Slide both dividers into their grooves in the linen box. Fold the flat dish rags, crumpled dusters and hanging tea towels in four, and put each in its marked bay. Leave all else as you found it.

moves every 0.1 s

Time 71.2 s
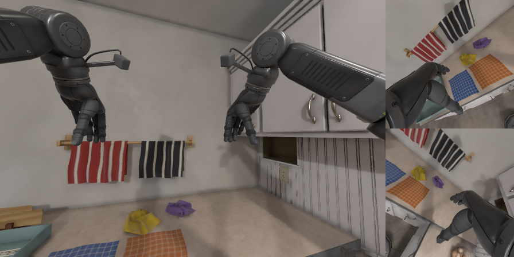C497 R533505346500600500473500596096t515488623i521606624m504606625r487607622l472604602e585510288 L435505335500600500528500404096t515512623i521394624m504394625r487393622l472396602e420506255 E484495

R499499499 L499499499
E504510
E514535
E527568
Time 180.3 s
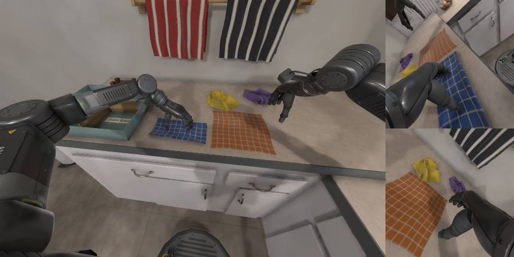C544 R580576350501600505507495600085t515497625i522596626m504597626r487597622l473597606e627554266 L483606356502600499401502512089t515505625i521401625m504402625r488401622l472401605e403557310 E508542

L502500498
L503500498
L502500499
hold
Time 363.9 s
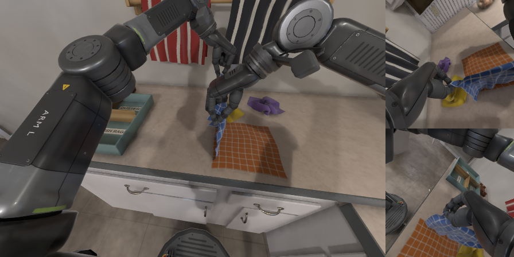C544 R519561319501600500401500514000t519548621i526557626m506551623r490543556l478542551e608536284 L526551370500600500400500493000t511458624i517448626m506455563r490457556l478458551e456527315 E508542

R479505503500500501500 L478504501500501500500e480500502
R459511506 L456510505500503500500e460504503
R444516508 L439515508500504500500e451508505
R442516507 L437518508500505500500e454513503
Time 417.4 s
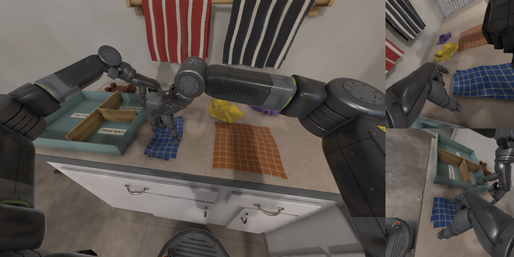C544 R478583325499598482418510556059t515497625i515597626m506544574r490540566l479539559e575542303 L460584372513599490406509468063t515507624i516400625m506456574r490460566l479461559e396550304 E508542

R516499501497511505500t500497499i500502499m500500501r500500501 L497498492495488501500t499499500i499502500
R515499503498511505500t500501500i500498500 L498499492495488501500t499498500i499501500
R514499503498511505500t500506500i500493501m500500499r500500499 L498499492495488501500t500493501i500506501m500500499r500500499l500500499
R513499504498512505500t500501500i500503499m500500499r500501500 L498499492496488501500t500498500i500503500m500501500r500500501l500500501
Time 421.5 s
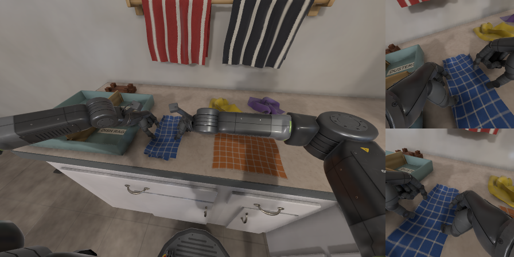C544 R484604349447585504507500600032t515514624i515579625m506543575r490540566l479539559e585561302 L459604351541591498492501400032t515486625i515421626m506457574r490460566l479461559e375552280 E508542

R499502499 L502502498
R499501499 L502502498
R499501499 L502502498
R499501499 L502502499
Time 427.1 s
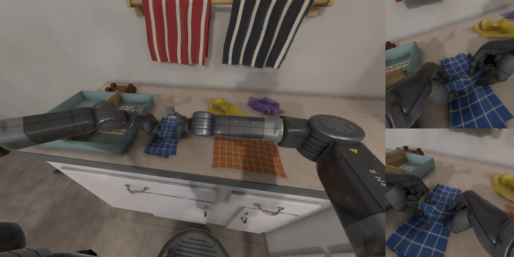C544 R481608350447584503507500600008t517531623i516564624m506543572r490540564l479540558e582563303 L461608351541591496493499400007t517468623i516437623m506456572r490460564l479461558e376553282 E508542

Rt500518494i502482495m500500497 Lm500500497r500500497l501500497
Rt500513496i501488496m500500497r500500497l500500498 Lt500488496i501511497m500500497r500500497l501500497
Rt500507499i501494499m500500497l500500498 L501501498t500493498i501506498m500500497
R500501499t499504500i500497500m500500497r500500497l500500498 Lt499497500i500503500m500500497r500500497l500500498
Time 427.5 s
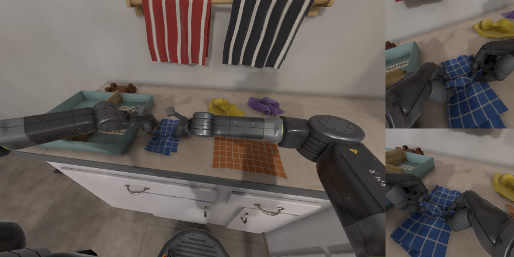C544 R481608350447584503507500600000t517540621i517557622m507543569r490540561l479540555e582564303 L461608351540591496493499400000t517460621i516443622m507456568r490460561l479461555e377553282 E508542

Rt499501501i500499501m500500497r500500497l500501498 Lt499500501i500501501m500500497r500499497l500500498
Rt499500501i500500501m500500497l500501498 Lt499502502i500499501m500500497l500500498
Rt499498501i500501501 L501502499t499502502i500498501
Rt498496501i499503501m500500501r500500501l501499501 Lt499504501i500497501m500500501r500500501l500500501
Rt498493502i498505502m500498504r500500504l501498503 Lt498507502i499495502m500500502r500500502l501501502
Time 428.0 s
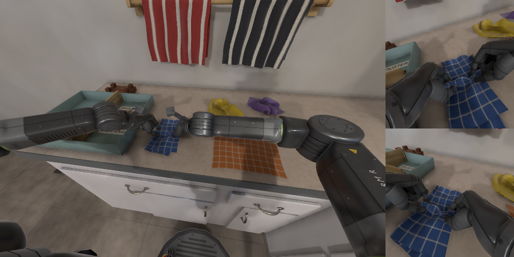C544 R481608350447584503507500600000t517539622i517557624m507543566r490540559l479541553e582564303 L461608352541591496493499400000t517461622i517442623m507456565r490459559l479461553e376553282 E508542

Rt498491502i498507502m500500507l500499503 Lt498509502i498494502m500500507r500501506l500500504
Rt498495502i499505502m500501507r500500506l500499505 Lt498506502i499496502m499500508r500500507l500500506
Rt498495501r499501504 L501502499t499500500i500499500r500500505l500499504
R501503500i499504501m499500502l500500502 Lt500493498i501505498m499500500r500499500l500499500
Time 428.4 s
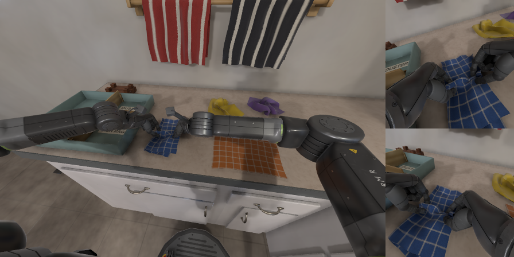C544 R481608350446584504507500600003t517534624i516559625m507544573r490540565l479539559e582564303 L461608352541591497493500400002t516465623i516440625m506456573r490460566l479461559e376553283 E508542

Rt497496501i499504501m499500501r500500501l500500501 Lt500490497i501508497m500500497r500500497l501500497
Rt498500501i500501501 Lt500489497i501509497l501500497
Rt499506499i501495499m500500499 L501501500t500486495i502513495m501500497r500500497l501499498
R502503499t500514495i502486495m500500497r500500497l501500498 Lt500486495m500500497r500500497l500499498
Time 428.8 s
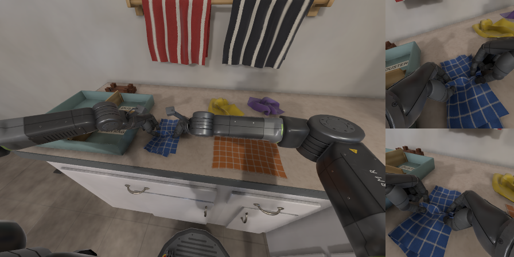C544 R481608350446584503507500600002t517534624i516559625m506544574r490540566l479539559e582563303 L461608351541591496493499400000t517460622i517443623m506456570r490460562l479461556e376553283 E508542

Rt501519493i503482493 L501502500t500486495i502514495m500500497l500500498
R501502500t500516494m500500497r500500497l501501497 Lm500500497r500500497l500500498
Rt500516494i503485494m500500497r500500497l501500497 Lt500485494m500500497l500499498
Rt500517493m500500497r500500497 Li503515494m500500497r500499497l500499498
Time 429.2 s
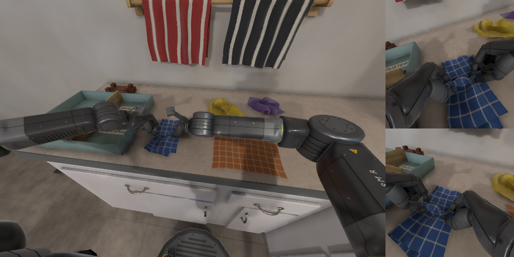C544 R481608350447584503507500600000t518538623i518555624m506544570r490540562l479539556e582564303 L461608352541591496492499400000t517460623i516444624m506456567r491460559l479460553e377553283 E508542

Ri502484493m500500497r500500497l500500498 Lm500500497l500499498
Rm500500497r500500497l500500498 Lt500484494r499499498
Rm500500497l500500498 Lt500484494m500499498r499499499l500499499
R500502500m501500497r500501497l500501498
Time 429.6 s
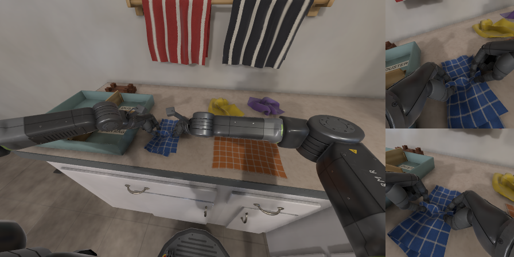C544 R481608350447585503507501600000t519539623i522555624m506544566r491540559l479539553e582564303 L461608351541591496493499400000t518460623i518444624m506455563r490458557l478458551e377553283 E508542

Ri498484493m501500497 Lr500499499
Rm500501498l500501499 Lr500499499
Rm500501498r499501499l500501499
Rt499517494
Ri502483493r499501499l500501499
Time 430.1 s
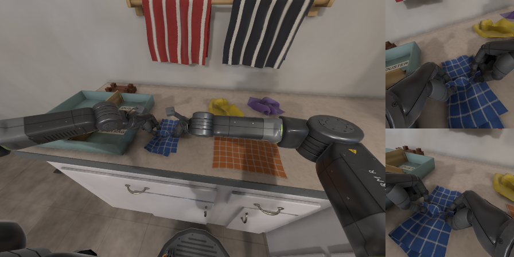C544 R481608350446584503507500600000t517539623i518555624m507545563r490541557l478541552e582564303 L461608352541591496493499400000t518460623i518444624m506455563r490458556l478458551e377553283 E508542

Rr500502499 Lr500499500
Rt500518493
Ri499482492
hold
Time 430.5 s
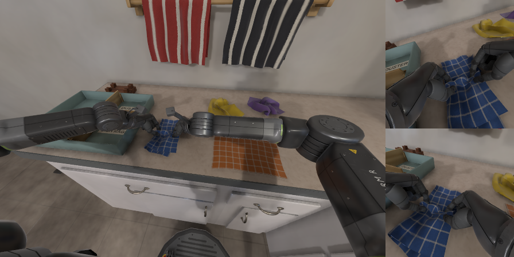C544 R481608350446584503507500600000t520539623i522555625m507545563r490543556l478542551e582564303 L461608352540591496493499400000t518460623i518444624m506455563r490457556l478458551e376553283 E508542

R500499499 L501499500
R501495499i496483492 L501495499
R501488499 L501488499
R502480500 L501480499
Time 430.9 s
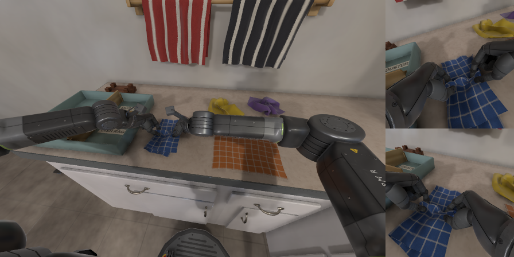C544 R481607349447585503507501600000t517539623i520554625m507545563r490543556l478542551e582563302 L461607351540591496493499400000t518460623i518444624m506455563r490457556l478458551e377553282 E508542

R502474499i500482492 L501474499i502516493
R502471498t501519493 L500471498
R501471498e500481500 L499470498
R500470498e499480500 L498470499
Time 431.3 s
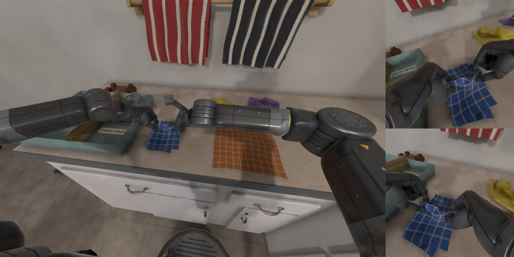C544 R481597349447584503507501600000t515539624i516555625m507545563r490543556l478542551e583557302 L461597351540591496493499400000t518460623i518444624m506455563r490457556l478458551e376551281 E508542

R498471498500500499500e495481501 L497471499500501500500
R497471497t503519492i504481491e493481501 L497471498
R495471497500501498500 L495472497501501499500
R494471496500502498500 L494471496501501498500
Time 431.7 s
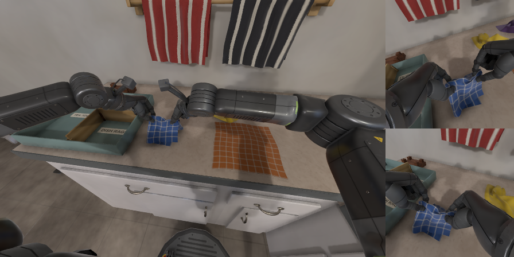C544 R481587349448585503507501600000t515539624i516555625m507545563r490543556l478542551e581549302 L460587351541591496492499400000t518460623i518444624m506455563r490457556l478458551e375548279 E508542

R492472495500502497500 L493472496
R492473495 L493473496500502499500
R492477495500501497500 L493477496500502499500
R494481497 L494482497
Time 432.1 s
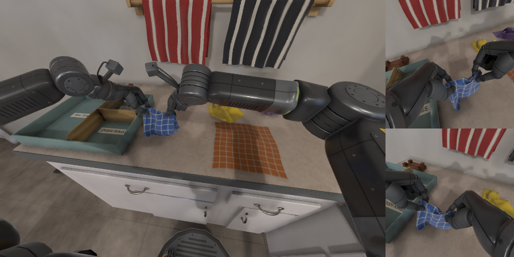C544 R477576348451587504510500600000t515539624i516555625m507545563r490543556l478542551e576543303 L456576350543590496490500401000t518460623i518444624m506455563r490457556l478458551e374547277 E508542

R496487497501501498500 L496487497500501499500
R499493498
hold
hold
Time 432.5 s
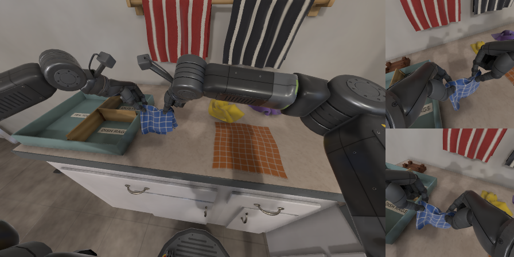C544 R476573347453588505511499599000t515539624i516555625m507545563r490543556l478542551e574541303 L455573349543590495489500401000t518460623i518444624m506455563r490457556l478458551e374547276 E508542

hold
hold
hold
hold
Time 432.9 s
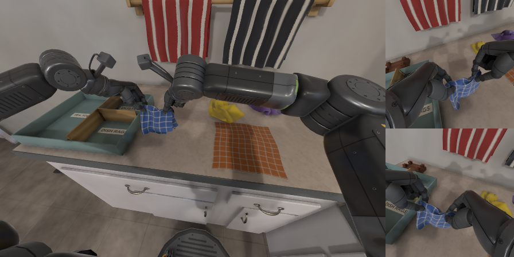C544 R476573347453588506511499599000t515539624i516555625m507545563r490543556l478542551e574541303 L455573349543590495489500401000t518460623i518444624m506455563r490457556l478458551e374547276 E508542

hold
hold
hold
hold
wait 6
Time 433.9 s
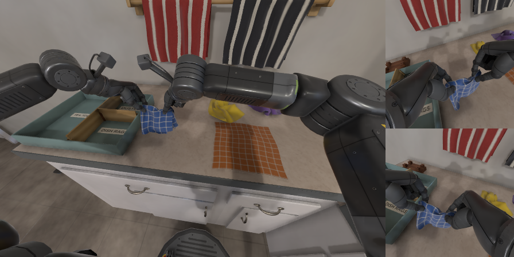C544 R476573347453588505511499599000t515539624i516555625m507545563r490543556l478542551e574541303 L455573349543590495489500401000t518460623i518444624m506455563r490457556l478458551e374547276 E508542

B497501500
B486503500
B470507500
B457510500
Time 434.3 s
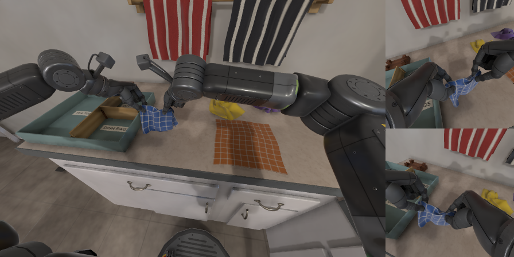C544 R475574346452588505511500599000t515539624i516555625m507545563r490543556l478542551e573540302 L455573348543590495489499401000t518460623i518444624m506455563r490457556l478458551e373547274 E508542

B449512500
B448513500
B453512500
B465508500
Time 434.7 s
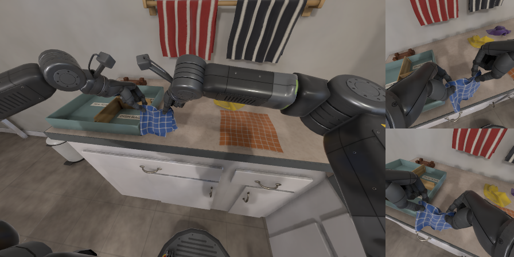C543 R476573348453588506510499599000t515539624i516555625m507545563r490543556l478542551e575541307 L455572350544590496489501401000t518460623i518444624m506455563r490457556l478458551e375547280 E508542

B482504500
R505502507499500501500 B494505500
B500512500
B499523500
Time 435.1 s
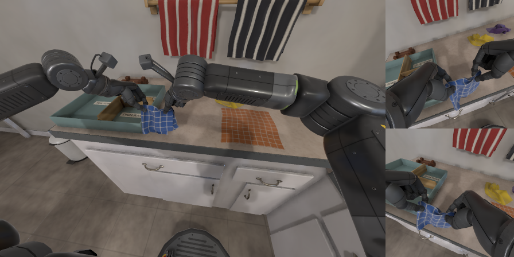C544 R475573348452587505511500599000t515539624i516555625m507545563r490543556l478542551e573541302 L455573349543590495489500401000t518460623i518444624m506455563r490457556l478458551e373547276 E508542

B497535500
B494544500
B494551501
B494553501
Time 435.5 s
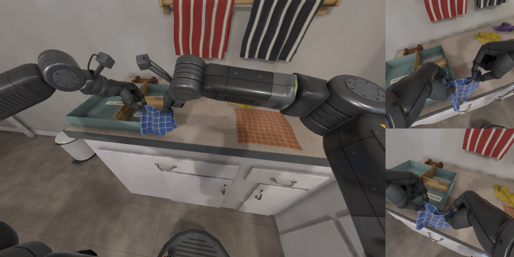C544 R475573347452588505510500599000t515539624i516555625m507545563r490543556l478542551e573541303 L455573349544590496489500401000t518460623i518444624m506455563r490457556l478458551e373548275 E508542

B494553500
B495549500
B496543500
B496535500
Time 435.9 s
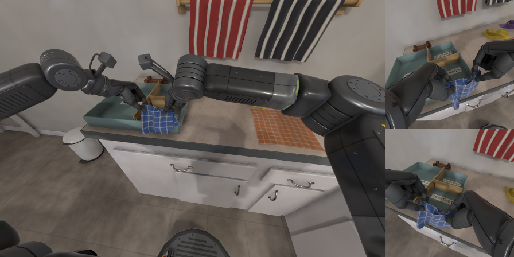C544 R476573347452588505511500599000t515539624i516555625m507545563r490543556l478542551e577541303 L456573349544590495489500401000t518460623i518444624m506455563r490457556l478458551e377547276 E508542

B497524500
B499511500
hold
hold
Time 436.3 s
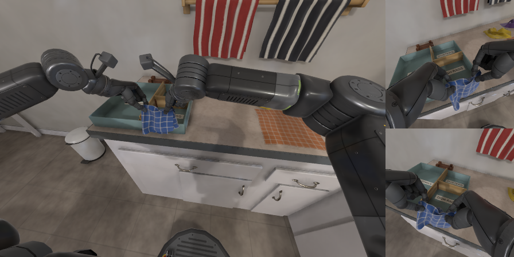C544 R477573347452588505511500599000t515539624i516555625m507545563r490543556l478542551e576541303 L456573349543590495489500401000t518460623i518444624m506455563r490457556l478458551e375547276 E508542

hold
hold
hold
hold
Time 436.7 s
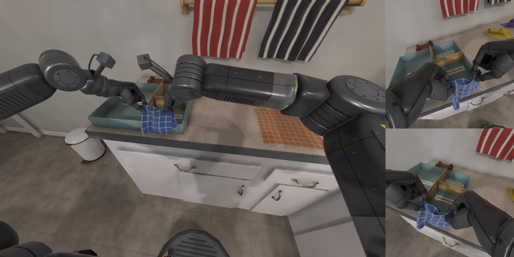C544 R476573347452588505510500599000t515539624i517555625m507545563r490543556l478542551e574541303 L455573349544590495489500401000t518460623i518444624m506455563r490457556l478458551e374547276 E508542

hold
hold
R502499499
L500499499
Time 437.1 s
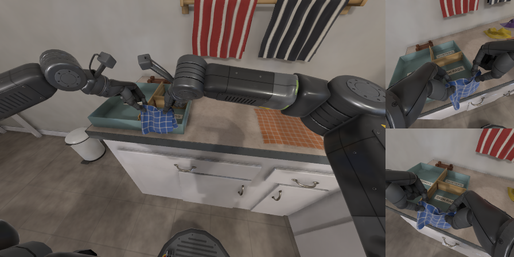C544 R476573347452588505511500599000t515539624i517555625m507545563r490543556l478542551e574541303 L455573349543590495489500401000t518460623i518444624m506455563r490457556l478458551e374547276 E508542

hold
hold
hold
R502502502499501500500 L502502502499500500500
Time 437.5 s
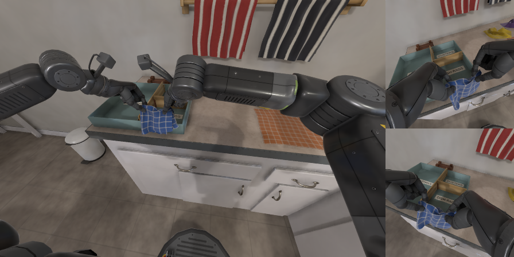C544 R476573347452588505511500599000t515539624i517555625m507545563r490543556l478542551e574541303 L455573349543590495489500401000t518460623i518444624m506455563r490457556l478458551e374547276 E508542

R502505506 L503505507498501500500
R502510511497502501500 L503510513497502500500
R503513515496502501500 L503513517497502501500
R504515518495502501500 L503515520496501501500
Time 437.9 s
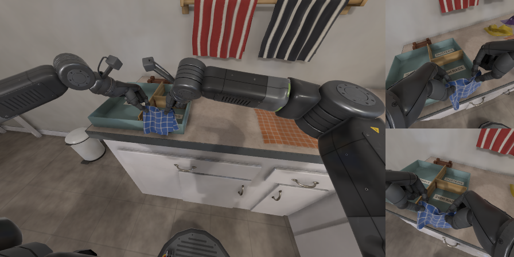C544 R476578352452587503513504599000t515539624i517555625m507545563r490543556l478542551e573544304 L456578355543590491487496401000t518460623i518444624m506455563r490457556l478458551e376547279 E508542

R504515521495501501500 L504515523495501501500t500484493
R505514523495501501500 L505514524494501501500
R505513524495501501500 L505513524494500501500
R505512525494500501500 L505512524494500501500
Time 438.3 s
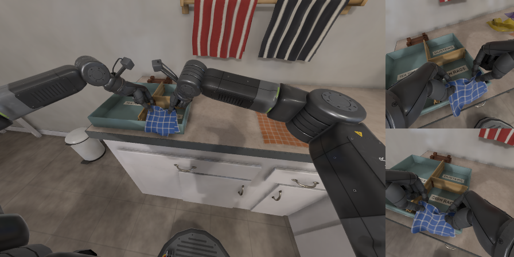C544 R477584361451587497514512598000t515539624i517555625m507545563r490543556l478542551e571548305 L457583364542589483486488402000t518460623i518444624m506455563r490457556l478458551e381547288 E508542

R504512525494500502500e487507503 L504512525495500501500
R505510526494500501500 L505510526495500501500
R505508527495500501500 L505509527495500501500e522498523
R505507527495500501500 L505507527495500501500e524498524
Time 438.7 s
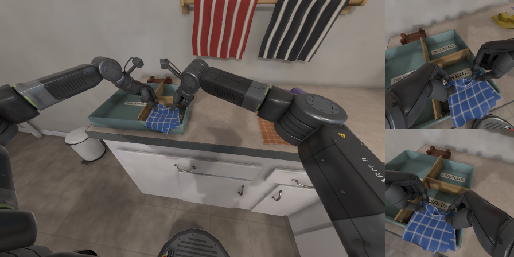C544 R479588372450586489513520597000t515539624i517555625m507545563r490543556l478542551e565551306 L458588374541588476486480403000t518460623i518444624m506455563r490457556l478458551e389547296 E508542

R505506527496501501500 L505506527496499501500e525498523
R505504526497501501500 L505504526497499501500
R505504523497500500500 L504504523497500501500
R504502519 L504502519
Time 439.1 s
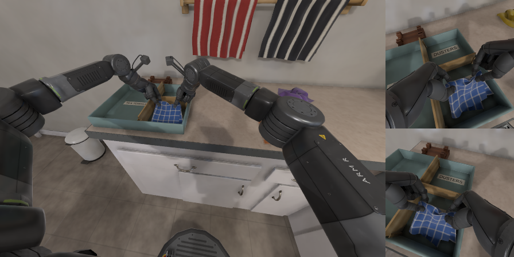C544 R480590381449585484513526596000t515539624i517555625m507545563r490543556l478542551e556553306 L460590384540587471486475404000t518460623i519444624m506455563r490457556l478458551e398547304 E508542

R503501513 L503501514499500500500
R502500507500501500500 L502500507
hold
hold
